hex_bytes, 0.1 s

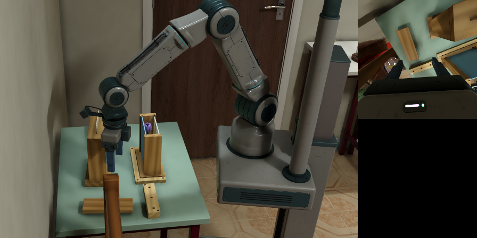R -149 832 1177, 0 100 1, 15 -1 99, 78. Camera 993, 2 50 86, 100 -5 0

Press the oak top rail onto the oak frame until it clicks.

83C7838C980F8057364B8
